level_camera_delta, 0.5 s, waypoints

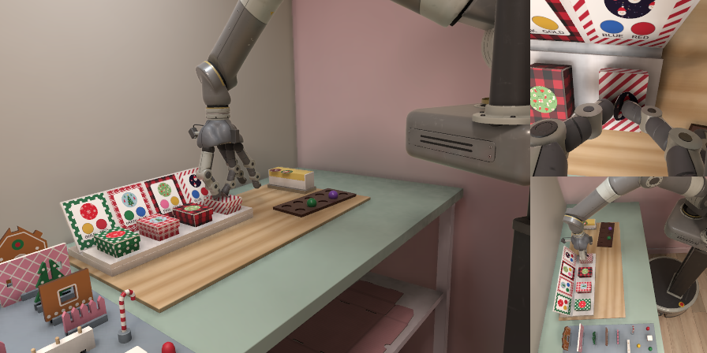R -127 279 1038, -3 100 -4, 65 6 76, 8, tips 0 -17 176, 30 111 169, 0 14 179, -30 103 172. Base. Camera 371, -1 24 97, 100 5 0

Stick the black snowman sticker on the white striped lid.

R500502500500500500503t500500500i500500500m500503501r500501500
